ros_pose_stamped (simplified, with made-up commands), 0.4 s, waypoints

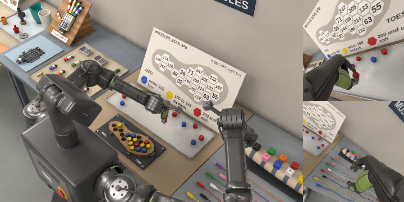R 423 -333 359, -18 3 -98, 98 -2 -18, 38, tips 15 21 124, 24 73 125, 6 73 125, -10 40 66, -21 39 59. L 553 105 66, 0 0 -100, -88 -47 0, 7, tips 15 -31 124, 15 -62 126, 6 -43 69, -10 -41 62, -22 -40 55. Base. Camera -285 -708 1373, 48 51 -71, 70 -71 -4
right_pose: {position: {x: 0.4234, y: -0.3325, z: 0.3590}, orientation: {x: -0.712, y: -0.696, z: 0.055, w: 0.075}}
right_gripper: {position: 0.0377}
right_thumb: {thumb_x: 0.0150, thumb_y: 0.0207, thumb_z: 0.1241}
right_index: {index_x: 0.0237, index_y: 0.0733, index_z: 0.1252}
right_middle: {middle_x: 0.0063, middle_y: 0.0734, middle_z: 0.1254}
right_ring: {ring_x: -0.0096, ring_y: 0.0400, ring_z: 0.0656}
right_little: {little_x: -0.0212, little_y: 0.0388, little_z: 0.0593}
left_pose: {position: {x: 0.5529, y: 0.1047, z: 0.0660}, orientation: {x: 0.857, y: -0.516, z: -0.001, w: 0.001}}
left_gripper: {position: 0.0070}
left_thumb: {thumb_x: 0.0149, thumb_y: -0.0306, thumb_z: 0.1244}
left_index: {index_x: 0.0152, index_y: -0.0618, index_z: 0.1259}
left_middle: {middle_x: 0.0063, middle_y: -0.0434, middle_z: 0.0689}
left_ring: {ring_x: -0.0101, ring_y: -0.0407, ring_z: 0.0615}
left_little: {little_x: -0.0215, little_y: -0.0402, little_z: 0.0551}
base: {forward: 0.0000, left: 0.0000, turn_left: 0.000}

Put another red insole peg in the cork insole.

right_pose: {position: {x: 0.4234, y: -0.3325, z: 0.3591}, orientation: {x: -0.712, y: -0.696, z: 0.055, w: 0.075}}
right_gripper: {position: 0.0376}
right_thumb: {thumb_x: 0.0150, thumb_y: 0.0208, thumb_z: 0.1241}
right_index: {index_x: 0.0235, index_y: 0.0739, index_z: 0.1250}
right_middle: {middle_x: 0.0062, middle_y: 0.0735, middle_z: 0.1251}
right_ring: {ring_x: -0.0096, ring_y: 0.0403, ring_z: 0.0653}
right_little: {little_x: -0.0210, little_y: 0.0389, little_z: 0.0590}
left_pose: {position: {x: 0.4647, y: 0.1285, z: 0.0658}, orientation: {x: 0.939, y: -0.345, z: -0.004, w: 0.003}}
left_gripper: {position: 0.0000}
left_thumb: {thumb_x: 0.0152, thumb_y: -0.0356, thumb_z: 0.1231}
left_index: {index_x: 0.0164, index_y: -0.0566, index_z: 0.1245}
left_middle: {middle_x: 0.0062, middle_y: -0.0432, middle_z: 0.0691}
left_ring: {ring_x: -0.0103, ring_y: -0.0400, ring_z: 0.0623}
left_little: {little_x: -0.0212, little_y: -0.0402, little_z: 0.0549}
